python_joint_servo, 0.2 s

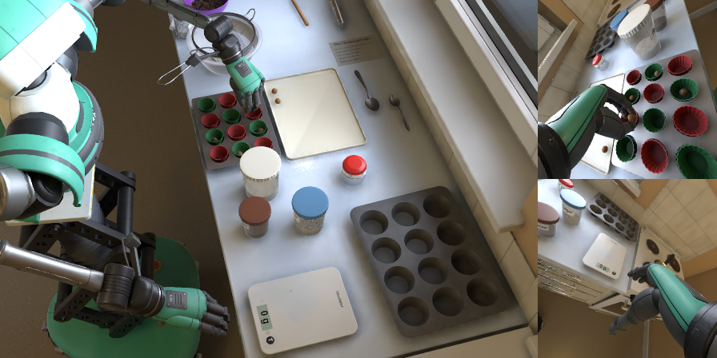R joints 27 146 -54 136 -44 13 163, 297 -435 193, 0 0 -100, 100 0 0, 96, tips 15 -12 123, 21 106 124, 4 106 125, -13 107 122, -28 104 102. L joints 44 70 -55 110 85 -49 -21, 446 226 60, 0 0 -100, -61 79 0, 10, tips 14 -33 124, 24 -59 126, 6 -58 124, -10 -41 62, -21 -39 56. Torso joints 351. Base. Camera 421 -931 1338, 4 58 -82, 99 -10 -2
right.servo_j([0.477, 2.553, -0.945, 2.379, -0.772, 0.225, 2.846])
right.gripper.move(0.096)
right.move_thumb(0.015, -0.012, 0.123)
right.move_index(0.021, 0.106, 0.124)
right.move_middle(0.004, 0.106, 0.125)
right.move_ring(-0.013, 0.107, 0.122)
right.move_little(-0.028, 0.104, 0.102)
left.servo_j([0.768, 1.223, -0.968, 1.924, 1.479, -0.860, -0.373])
left.gripper.move(0.010)
left.move_thumb(0.014, -0.033, 0.124)
left.move_index(0.024, -0.059, 0.126)
left.move_middle(0.006, -0.058, 0.124)
left.move_ring(-0.010, -0.041, 0.062)
left.move_little(-0.021, -0.039, 0.056)
torso.move(0.351)
base.move(0.000, 0.000, 0.000)

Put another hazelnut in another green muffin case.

right.servo_j([0.474, 2.553, -0.944, 2.378, -0.772, 0.224, 2.847])
left.servo_j([0.716, 1.317, -0.968, 2.050, 1.463, -0.805, -0.315])
left.gripper.move(0.000)
left.move_thumb(0.015, -0.036, 0.124)
left.move_index(0.023, -0.056, 0.125)
